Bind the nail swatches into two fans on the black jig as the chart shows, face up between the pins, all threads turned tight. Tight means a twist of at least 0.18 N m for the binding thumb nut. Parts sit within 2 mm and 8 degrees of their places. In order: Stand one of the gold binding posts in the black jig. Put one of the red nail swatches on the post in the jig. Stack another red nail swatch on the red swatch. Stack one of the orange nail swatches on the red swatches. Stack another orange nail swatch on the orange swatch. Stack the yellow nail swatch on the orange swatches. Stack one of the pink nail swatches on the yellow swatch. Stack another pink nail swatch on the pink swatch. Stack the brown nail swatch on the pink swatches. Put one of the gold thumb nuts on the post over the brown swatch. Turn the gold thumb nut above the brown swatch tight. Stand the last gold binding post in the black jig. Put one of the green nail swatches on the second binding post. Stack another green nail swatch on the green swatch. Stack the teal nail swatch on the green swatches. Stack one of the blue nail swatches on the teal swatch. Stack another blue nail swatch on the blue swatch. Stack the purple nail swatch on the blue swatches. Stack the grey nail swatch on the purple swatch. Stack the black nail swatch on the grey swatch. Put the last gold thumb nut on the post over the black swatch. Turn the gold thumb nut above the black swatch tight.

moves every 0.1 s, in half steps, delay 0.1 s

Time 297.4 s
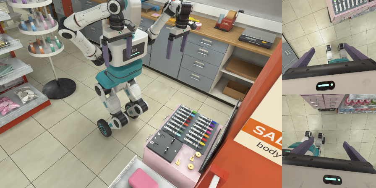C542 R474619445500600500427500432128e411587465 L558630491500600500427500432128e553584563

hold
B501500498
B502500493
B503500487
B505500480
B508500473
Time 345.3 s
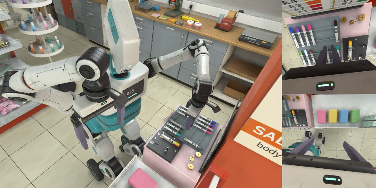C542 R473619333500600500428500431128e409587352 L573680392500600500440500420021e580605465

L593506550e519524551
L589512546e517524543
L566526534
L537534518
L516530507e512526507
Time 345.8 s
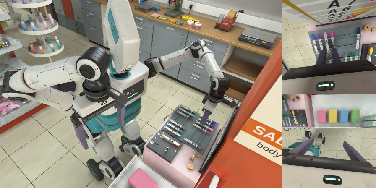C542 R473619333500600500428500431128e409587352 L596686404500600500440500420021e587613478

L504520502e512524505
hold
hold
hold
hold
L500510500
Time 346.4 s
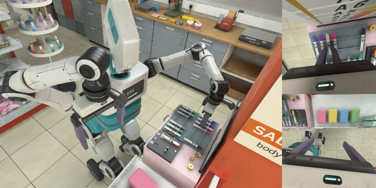C542 R473619333500600500428500431128e409587352 L596688404500600500440500420021e588616478

L500518500
L500516500
L500508500
hold
hold
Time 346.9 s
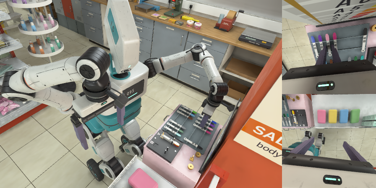C542 R473619333500600500428500431128e409587352 L596691404500600500440500420021e589617478

L500500500500500500480
hold
hold
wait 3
L500496500
L498480498
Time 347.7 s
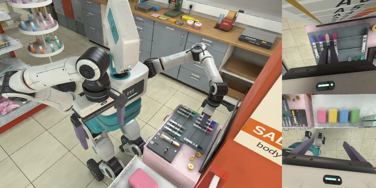C542 R473619333500600500428500431128e409587352 L596691404500600500440500420011e589617478

L492462496
L469452484
L442452468e484468473
L422466459e480466463
L415480455e481472457
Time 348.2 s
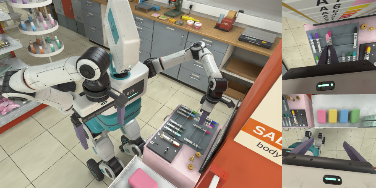C542 R473619333500600500428500431128e409587352 L587680399501600500440501420011e585611473

L413490454e479476451
L411494454e477478448
L409498452e475480446
L411500452e472480442
L413500454e470484442
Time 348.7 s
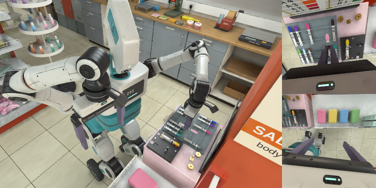C542 R473619333500600500428500431128e410587352 L565678387501600500440501420011e580605460

L417500457e469488446
L434508466e475492456
L455514475e484498469
L479514489e493502486
L494510498
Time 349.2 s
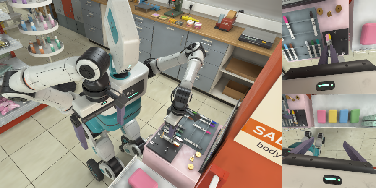C542 R473619333500600500428500431128e409587352 L544680377500600500440501420011e571602446

L500506500
hold
hold
hold
L500506500
L500512500
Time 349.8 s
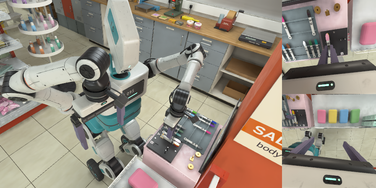C542 R473619333500600500428500431128e409587352 L544681377500600500440500420011e572603446

L500522500
L500528500
L500522500
L500510502500500500510
L500504500
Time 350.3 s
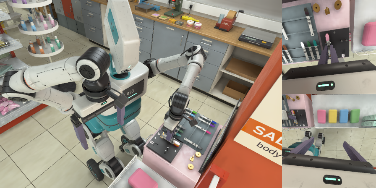C542 R473619333500600500428500431128e409587352 L544687377500600500440500420011e573605444

hold
hold
hold
hold
L500496500
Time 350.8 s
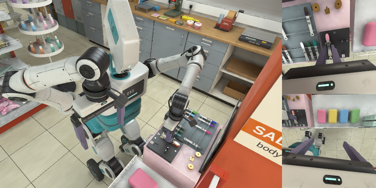C542 R473619333500600500428500431128e409587352 L544687377500600500440500420021e573605444

L500480500
L504464502
L521462511
L543472519e512494535
L566486528e523502546
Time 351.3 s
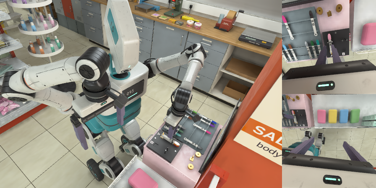C542 R473619333500600500428500431128e409587352 L547680378500600500440500420021e573603447

L582498537e533512554
L590506540500500500500e535518556
L590506540e531520554
L590504542e525522552
L590506540e521522547
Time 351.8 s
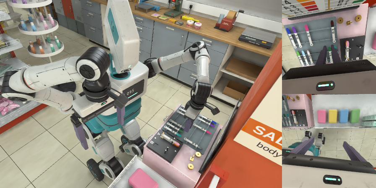C542 R473619333500600500428500431128e409587352 L571680389500600500440499420021e581607461

L588508538e519522541
L580512535e516520535
L557524526
L533534514
L514528505
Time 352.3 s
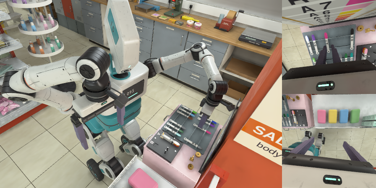C542 R473619333500600500428500431128e409587352 L591685398499600500440500420021e586613472

L504518502
L500508500
hold
hold
hold
L500510500
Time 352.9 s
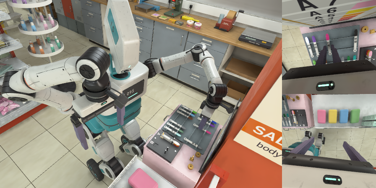C542 R473619333500600500428500431128e409587352 L592688398500600500440500420021e587615473

L500518500
L500516500
L500508500
hold
hold
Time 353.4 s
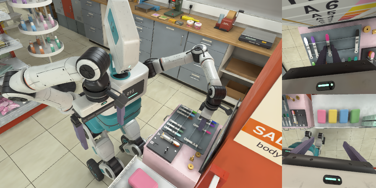C542 R473619333500600500428500431128e410587352 L592691398500600500440500420021e588616472

L500500500500500500480
hold
hold
hold
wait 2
L500496500
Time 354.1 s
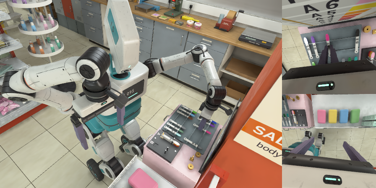C542 R473619333500600500428500431128e410587352 L592691398500600500440500420011e588616472

L496476500
L488456495
L463450482e483470485
L432454470e478464471
L412468462e477468458
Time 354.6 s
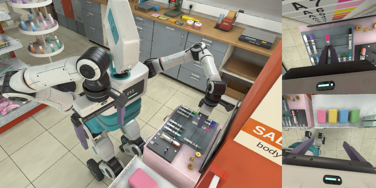C542 R473619333500600500428500431128e410587352 L586682395500600500440500420011e586612471

L404482458e475472452
L403492456e473476446
L401498456e471480444
L403500456e468482442
L408500458e465484444
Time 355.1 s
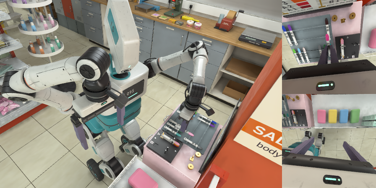C542 R473619333500600500428500431128e410587352 L559679383501600500440501420011e578605457

L426506467e473490454
L447514477
L473514488
L492510498
L500506500
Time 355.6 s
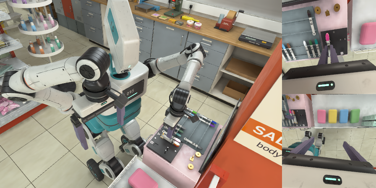C542 R473619333500600500428500431128e409587352 L544681377500600500440500420011e571602446

hold
hold
hold
L502506500
L502512500
L502520500
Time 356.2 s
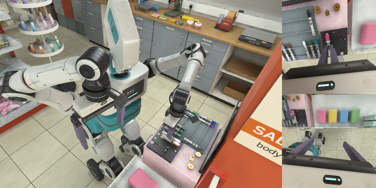C542 R473619333500600500428500431128e409587352 L544682377500600500440500420011e572603445

L500522500
L498518500
L500510500500500500510
L500504500
hold
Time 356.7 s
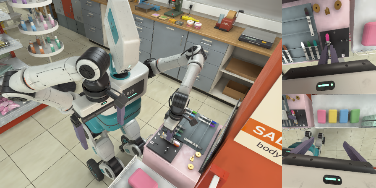C542 R473619333500600500428500431128e409587352 L544687377500600500440500420011e573605445

hold
L500496500
L500482500
L502468504
L513468521
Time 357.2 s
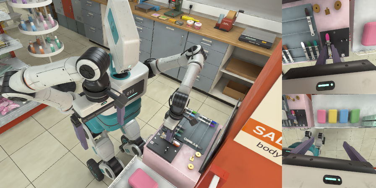C542 R473619333500600500428500431128e409587352 L544685377500600500440500420021e573604445

L525474542e513488549
L538486563e522492569
L547498579e531504584
L553504585e532512590
L553506585e528518592
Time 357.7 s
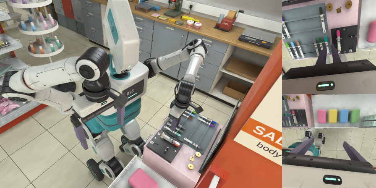C542 R473619333500600500428500431128e409587352 L552680390500600499440500420021e578603461

L553504585e524524594
L553504585e518530593
L551508583e514536591
L547514577e509538581
L535524556
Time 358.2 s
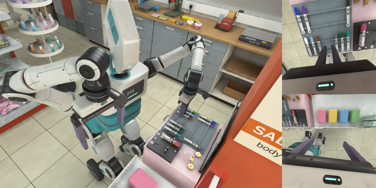C542 R473619333500600500428500431128e409587352 L567681414500600499440499420021e584611488

L518532533
L507528514
L504518502
L500510500
hold
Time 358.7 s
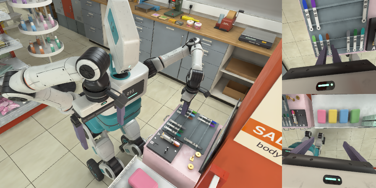C542 R473619333500600500428500431128e409587352 L572688422500600500440500420021e586617496

hold
hold
L502508498
L500516500
L500516500
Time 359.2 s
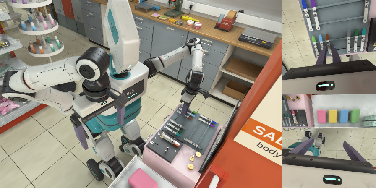C542 R473619333500600500428500431128e409587352 L572690422500600500440500420021e586617496

L500508500
hold
hold
L500500500500500500480
hold
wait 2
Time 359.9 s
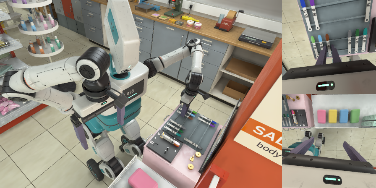C542 R473619333500600500428500431128e409587352 L572691422500600500440500420017e586618496

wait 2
L500498500
L500482500
L496464494
L484454475
L471454452e487454449
